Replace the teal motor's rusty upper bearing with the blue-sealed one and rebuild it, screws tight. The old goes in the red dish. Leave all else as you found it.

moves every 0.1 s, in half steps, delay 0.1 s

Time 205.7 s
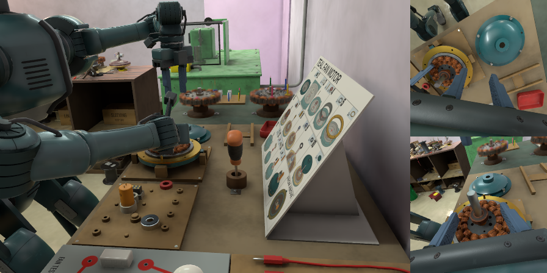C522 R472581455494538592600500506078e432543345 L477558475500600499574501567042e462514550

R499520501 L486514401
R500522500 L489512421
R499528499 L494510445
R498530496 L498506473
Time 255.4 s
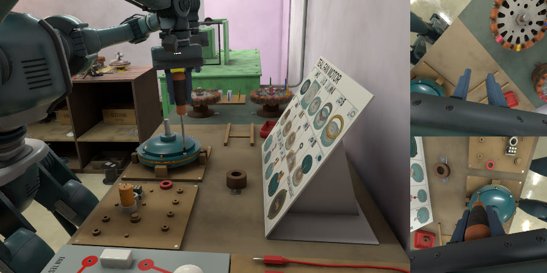C522 R484552437500600499411499454029e440476382 L489551527500600499589500545029e436517577

R500500500500388500500e512524481
R499500501500386500500
R500500500500386500500
R501500499500388500500
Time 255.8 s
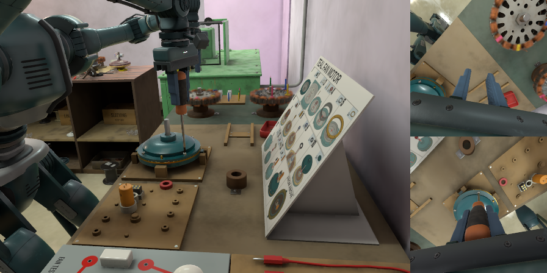C522 R484552437501600499474499403029e442482378 L489551527500600499589500545029e436516577

R500500500500388500500
R500500500500386500500
R500500500500386500500e508522491
R500500500500386500500
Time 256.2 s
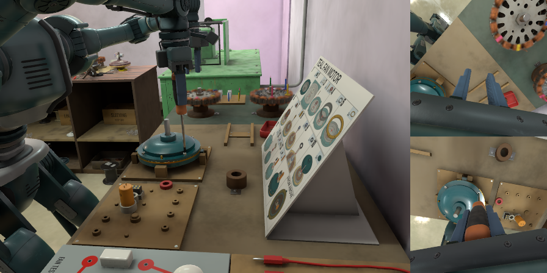C522 R484552437501600500555499416029e444488375 L489551527500600499589500545029e436517577

R500498500499388501500
R500500500499386501500
R500500500500386500500
R500500500501388501500e506518494
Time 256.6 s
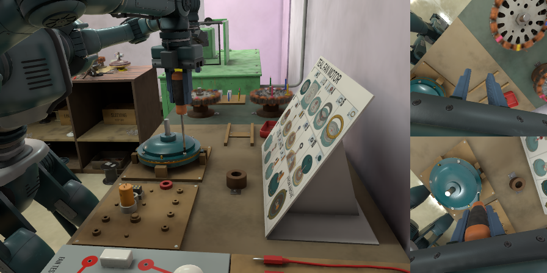C522 R484552437500600500599500484029e446493373 L489551527500600499589500545029e436517577

R500500500501388501500
R499500501500386500500
R500500500500386500500
R500500500500386500500
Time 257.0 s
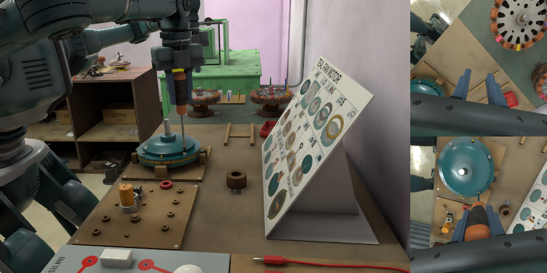C522 R484552437499600500578501563029e448497373 L489551527500600499589500545029e436517577

R500500500500386500500
R499500499500386500500e503510497
R500500500500392500500
R500506500500424500500
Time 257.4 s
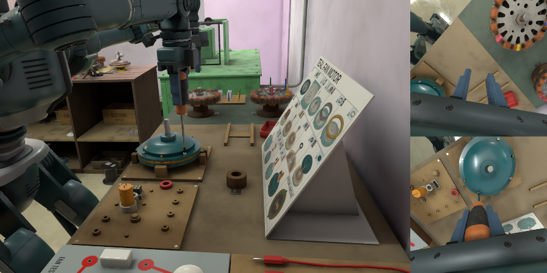C522 R484552437499600499510501600029e449500372 L489551527500600499589500545029e436516577

R500510500500460500500
R500508500500484500500
hold
hold
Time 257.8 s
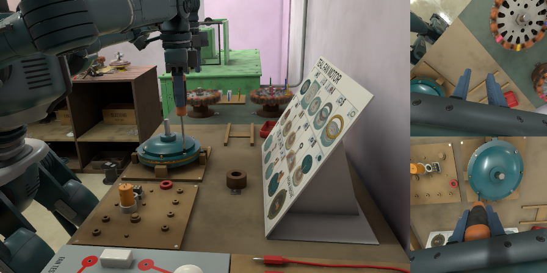C522 R484553437499600499498501600029e449502372 L488551527500600499589500545029e436516577

R500504500500546500500
R500506500500594500500
R500506500500614500500
R501506501499616501500e494480503
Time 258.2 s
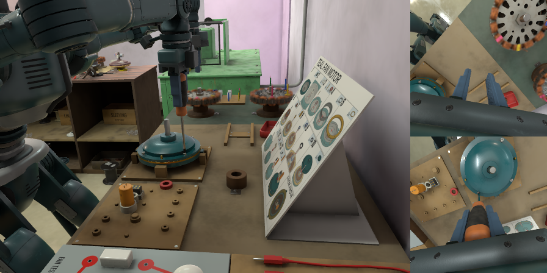C522 R484553437499600499549501587029e449500372 L488551527500600499589500545029e436516577

R501506501500616500500
R500506500500616500500
R500506500500616500500
R500506500500616500500
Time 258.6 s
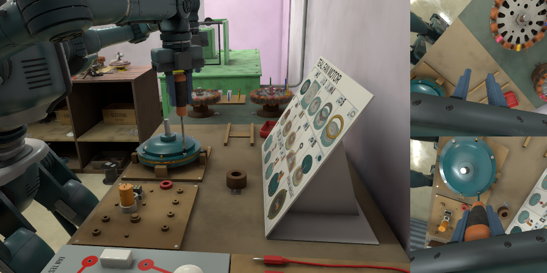C522 R484553437499600500597501522029e448496373 L488551527500600499589500545029e436516577

R500506500500616500500e493478504
R500506500500616500500
R501506501500616500500
R501506501500616500500
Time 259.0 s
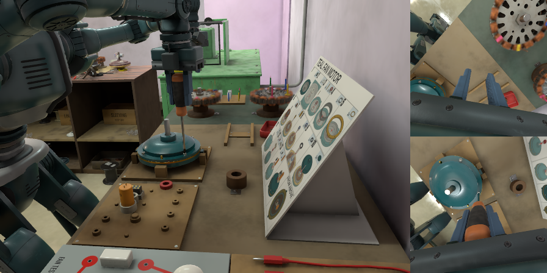C522 R484553437500600500575500434029e446492374 L488551527500600499589500545029e436516577

R500506500500616500500e490472510
R500506500499616499500
R500506500499616499500
R500506500500616500500
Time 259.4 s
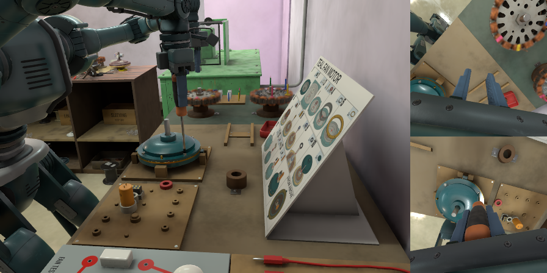C522 R484553437500600499512499401029e444486376 L488551528500600499589500545029e436516577

R500506500501616499500
R500506500499616499500
R501506501500616500500e488470522
R501506501500616500500
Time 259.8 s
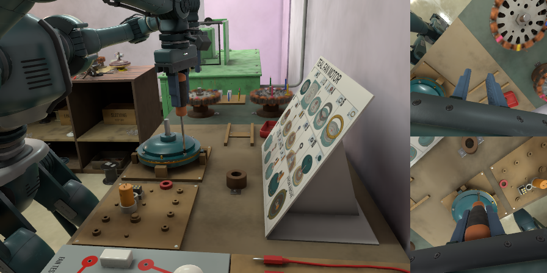C522 R484553437500600499435499424029e442481379 L488551527500600499589500545029e436516577

R500506500499618499500
R500504500499608499500
R501500499
R501494499500502500500
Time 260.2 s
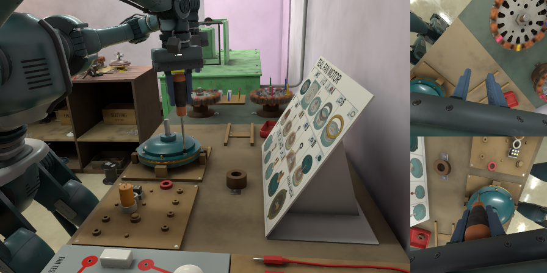C522 R484553438500600498402500482029e439476383 L489551528500600499589500545029e436517577

R501494499500448500500
R500496500500408500500
R500498500500392500500
R500500500500388500500
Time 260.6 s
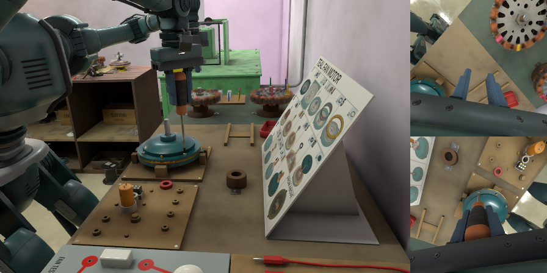C522 R484552437500600498427499432029e441480379 L489551527500600499589500545029e436516577

R500500500501388501500
R500500500501386501500
R501500501500386500500e508522488
R500500500500388500500
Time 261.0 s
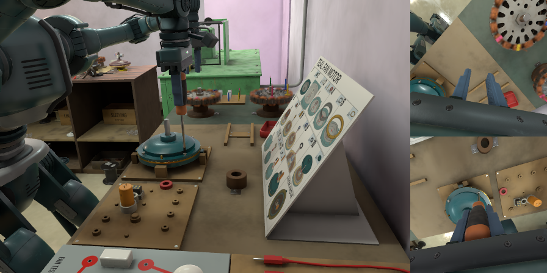C522 R484552437500600499502499400029e444486376 L489551527500600499589500545029e436517577

R500498500500388500500
R500500500500386500500
R500500500500386500500
R500500500500386500500e507520493
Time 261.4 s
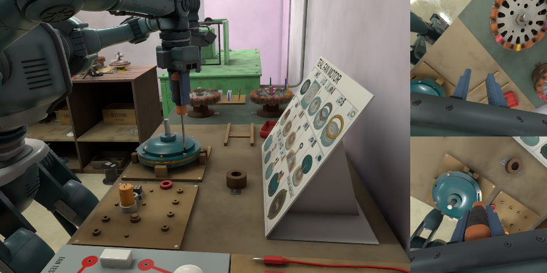C522 R484552438500600500582500443029e446491374 L489551527500600499589500545029e436517577

R500500500500388500500
R500500500500388500500
R500500500501386501500
R500500500499386501500
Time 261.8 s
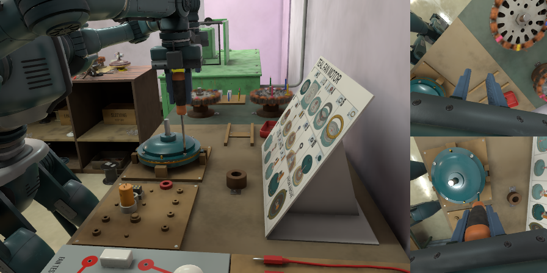C522 R484552437499600500597501522029e447496372 L489551527500600499589500545029e436516577

R500500500500386500500e506514500
R500500500500386500500
R499500499500388500500
R500500500500388500500
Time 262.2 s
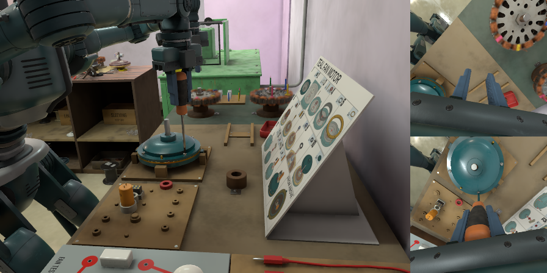C522 R484552437499600499549501587029e449500372 L489551527500600499589500545029e436516577

R500498500500386500500
R500500500499392501500
R500506500500424500500
R499510501500458500500
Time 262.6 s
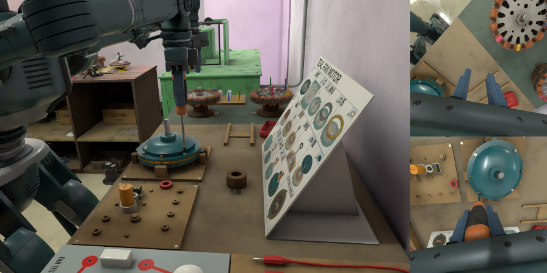C522 R484553437499600499485501599029e450503372 L489551528500600499589500545029e436516577

R500508500500482500500
hold
hold
hold
R500506500500548500500e496488499
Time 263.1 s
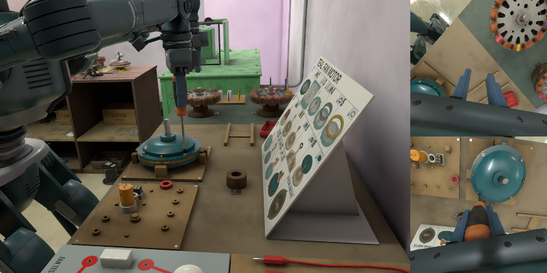C522 R484553437499600499480501598029e450504372 L488551527500600499589500545029e436516577

R500506500500594500500
R500506500500614500500
R500506500500616500500
R500506500500616500500
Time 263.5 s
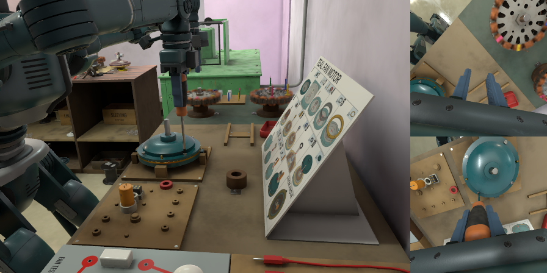C522 R484553437499600499543501590029e449501372 L488551527500600499589500545029e436516577

R500506500500616500500
R501506501500616500500e494478503
R501506501500616500500
R501506501500616500500
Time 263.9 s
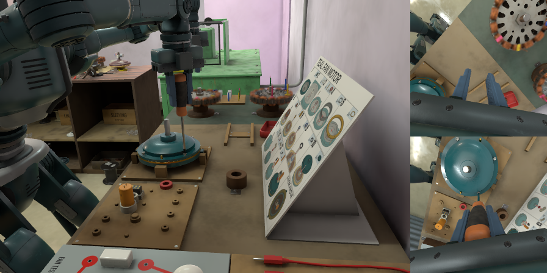C522 R484553437499600500596501529029e448497373 L488551527500600499589500545029e436516577

R500506500500616500500
R500506500499616499500
R500506500499616499500e492476506
R500506500501616499500
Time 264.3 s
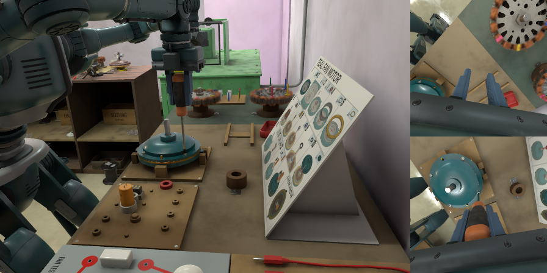C522 R484553438500600499580500440029e447493374 L488551527500600499589500545029e436516577

R500506500501616499500
R501506501500616500500
R501506501500616500500e490472513
R501506501500616500500
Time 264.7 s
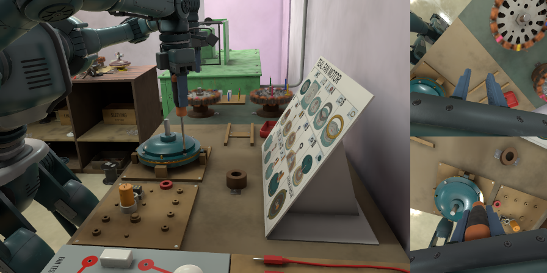C522 R484553437500600499519499402029e445487376 L488551527500600499589500545029e436516577

R500506500499616499500
R500506500499616499500
R500506500501616499500
R500506500501616499500
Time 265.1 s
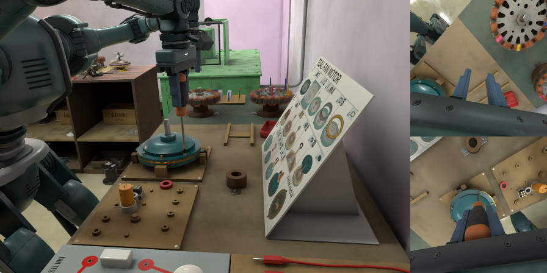C522 R484553437500600499432499427029e443482378 L488551527500600499589500545029e436516577

R501504501500608500500e485470522
R501498501
R501494501500504500500
R500494500500448500500
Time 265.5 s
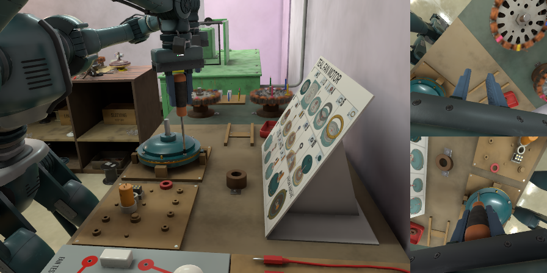C522 R484553438500600498407499464029e441478381 L489551528500600499589500545029e436517577

R501496499501408499500
R501500499500390500500
R500500500500388500500
R500500500500388500500
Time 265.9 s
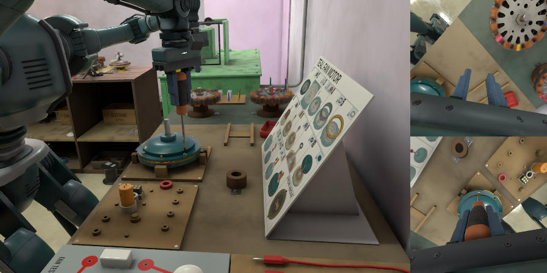C522 R484552437500600499449499414029e443484377 L489551527500600499589500545029e436517577

R500500500500386500500
R500500500500388500500
R500500500500388500500e508520491
R500500500500386500500
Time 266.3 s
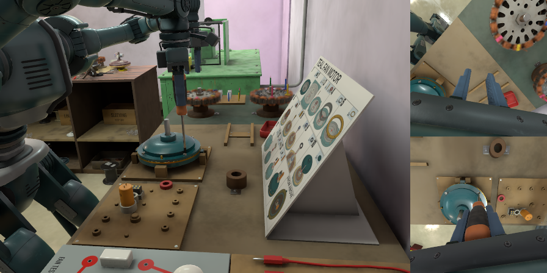C522 R484552438501600499529499404029e445489374 L489551527500600499589500545029e436516577

R500498500501388501500
R500500500499388501500
R500500500500386500500
R500500500500386500500
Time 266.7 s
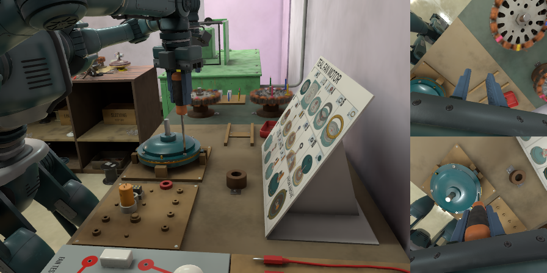C522 R484552438500600499590500457029e447495373 L489551527500600499589500545029e436516577

R499500499500386500500e506516497
R500500500500388500500
R500500500500386500500
R500500500500386500500
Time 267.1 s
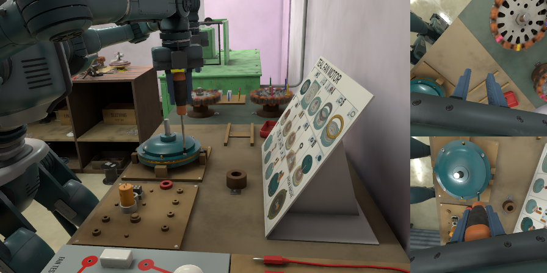C522 R484552438500600500588500548029e448499372 L489551527500600499589500545029e436516577

R500500500499386501500
R500500500499386501500e503512500
R500500500500388500500
R500500500500386500500
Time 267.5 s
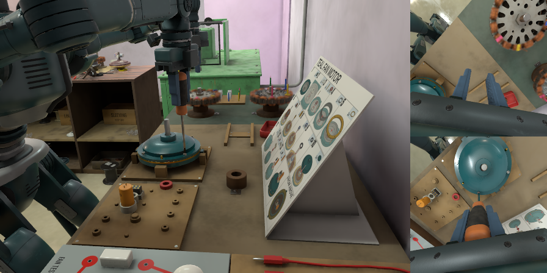C522 R484552438499600499533501595029e449502372 L489551528500600499589500545029e436516577

R500500500500392500500
R500506500500424500500
R500510500500458500500
R500508500500484500500
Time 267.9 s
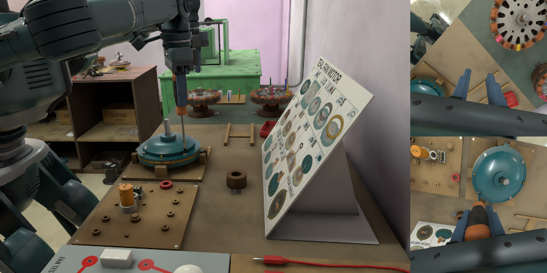C522 R484553438499600499468501595029e450505372 L489551527500600499589500545029e436516577

hold
R500504500500500500500
hold
R500506500500508500500
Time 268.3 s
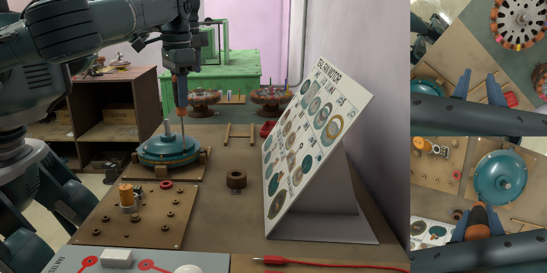C522 R484553438499600499464501593029e450505372 L489551527500600499589500545029e436516577

R500506500500546500500
R500506500500590500500e496486499
R500506500500612500500
R501506501500616500500
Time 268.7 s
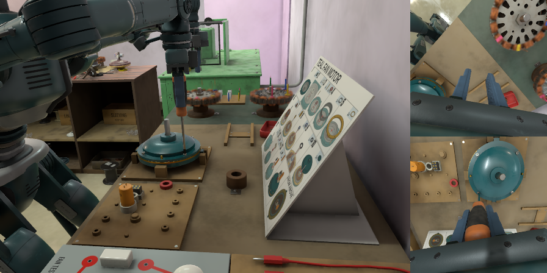C522 R484553437499600499526501596029e449503372 L488551527500600499589500545029e436517577

R501506501500616500500
R500506500500616500500
R500506500500616500500e494480500
R500506500500614500500
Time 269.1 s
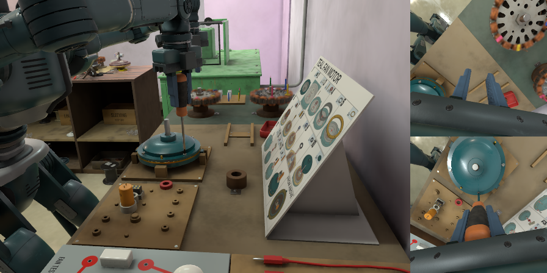C522 R484553437499600500589501545029e449499372 L488551527500600499589500545029e436516577

R501506501500616500500
R501506501499616499500
R499506501499616499500
R500506500501616499500e492476503
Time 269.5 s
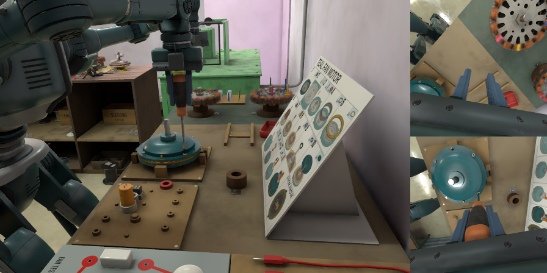C522 R484553438499600499597500474029e448496373 L488551527500600499589500545029e436516577

R500506500501616499500
R501506501500616500500
R501506501500616500500
R501506501501616499500
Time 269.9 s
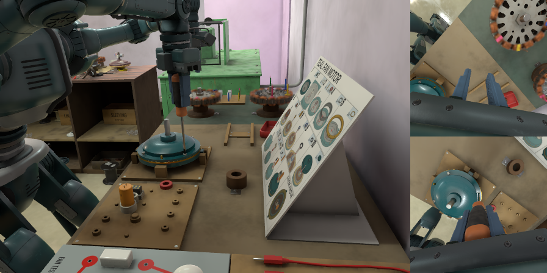C522 R484553438500600499546499411029e446491374 L488551528500600499589500545029e436517577

R500506500500616497500
R501506501500616497500e490474510
R501506501500616500500
R501506501500616500500
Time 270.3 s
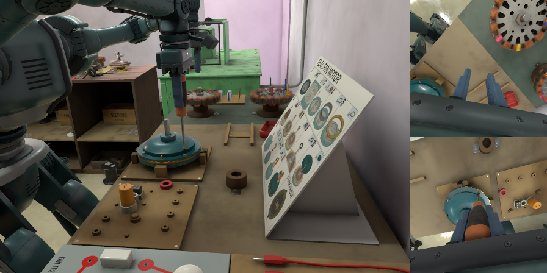C522 R484553438500600499465499406029e444486377 L488551527500600499589500545029e436516577

R500504500501618499500e488470516
R500504500500608497500
R500498500
R503494500500502500500
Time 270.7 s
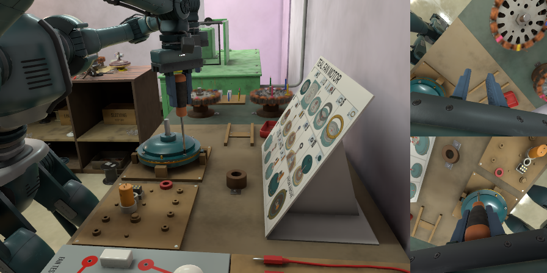C522 R484553438500600498414499448029e442481379 L489551528500600499589500545029e436517577

R501494499501448501500
R500496500500408500500
R500498500500390500500
R500500500500388500500
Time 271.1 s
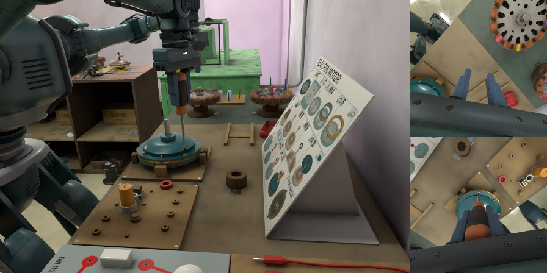C522 R484552438500600499465499407029e444485377 L489551527500600499589500545029e436516577

R500500500500388500500
R500500500501386501500
R500500500501386501500e508522491
R500500500500388500500
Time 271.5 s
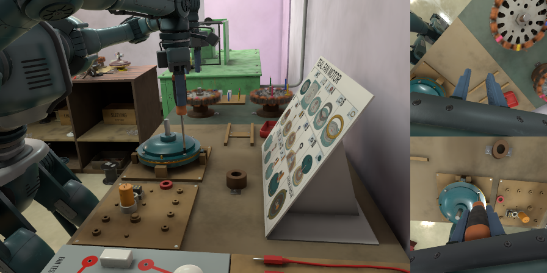C522 R484553437500600499545500411029e446490374 L489551527500600499589500545029e436516577

R500500500500388500500
R500500500500386500500
R500500500500386500500
R500500500500386500500
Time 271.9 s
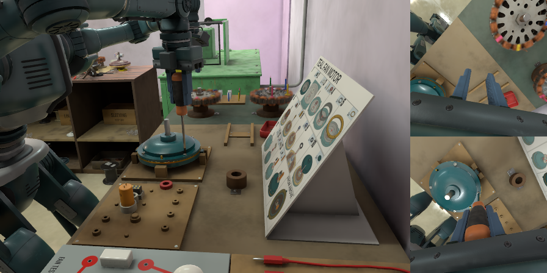C522 R484553438500600499597500474029e447495373 L489551527500600499589500545029e436516577

R500500500501388501500e504514498
R500500500501388501500
R500498500500386500500
R500500500500386500500
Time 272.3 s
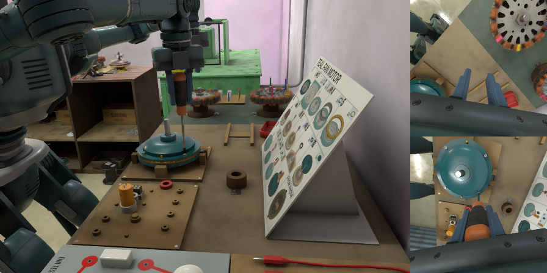C522 R484552438499600500589501545029e448499372 L489551527500600499589500545029e436517577

R500500500500386500500
R500500500500386500500
R500500500500386500500
R500500500500388500500e503508500
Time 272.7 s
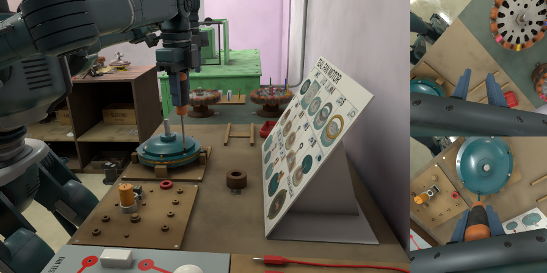C522 R484553438499600499516501599029e449503372 L489551527500600499589500545029e436517577

R499500501500388500500
R499500501500392500500
R500506500500422500500
R500510500500458500500
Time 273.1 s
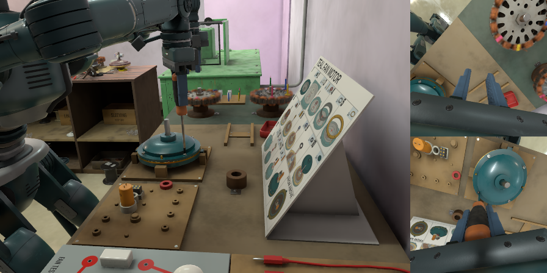C522 R484553438499600499452501588029e450505372 L489551527500600499589500545029e436516577

R500508500500484500500
hold
hold
R500506500500544500500
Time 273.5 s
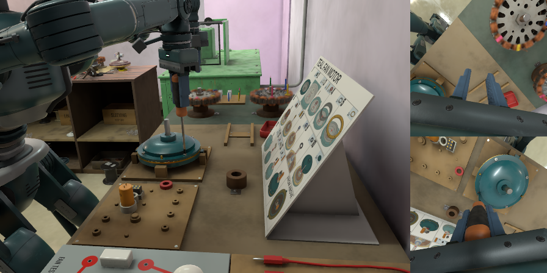C522 R484553438499600499451501587029e450506372 L488551527500600499589500545029e436516577

R500506500500588500500
R500506500500606500500
R500506500500608500500e496486499
R500506500500608500500
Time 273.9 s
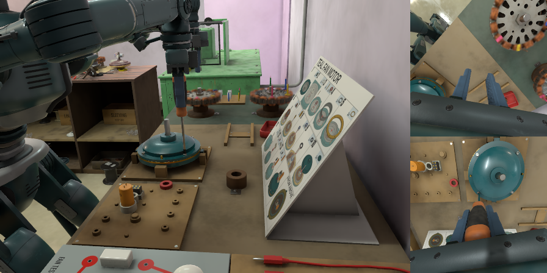C522 R484553438499600499524501597029e450504372 L488551527500600499589500545029e436516577

R500506500500608500500
R500506500500608500500
R501506501500608500500e496484502
R501506501500610500500
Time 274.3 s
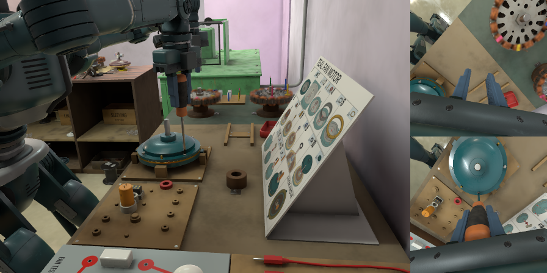C522 R484553438499600499585501552029e449501372 L488551527500600499589500545029e436516577

R500506500500610500500
R500506500501608499500
R500506500501608499500
R501506501500610500500e494480503
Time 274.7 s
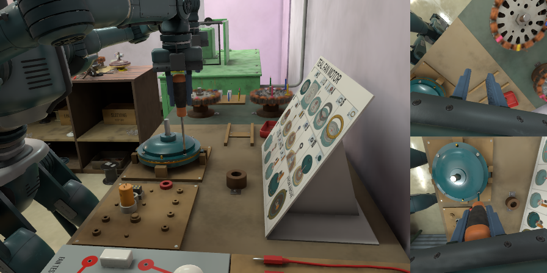C522 R484553437500600500599500486029e448498373 L488551527500600499589500545029e436516577

R501506501500608500500
R501506501501608499500
R500506500501608499500
R501506501501610499500e492478506
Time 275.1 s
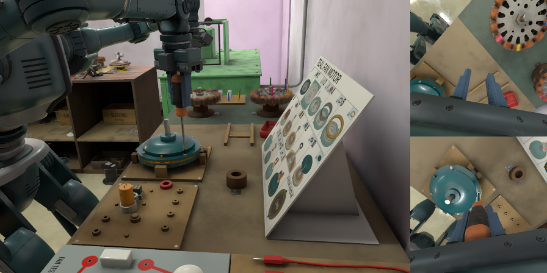C522 R484553437500600499553499415029e447493373 L488551527500600499589500545029e436516577

R501506501500610500500
R501506501500610500500
R501506501501610499500
R500506500501612499500
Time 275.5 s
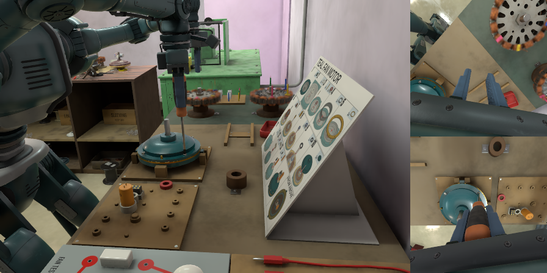C522 R484553438500600499489499401029e445489375 L488551527500600499589500545029e436517577

R501506501501612499500e490474513
R501506501500612500500
R501506501500610500500
R501506501501586499500
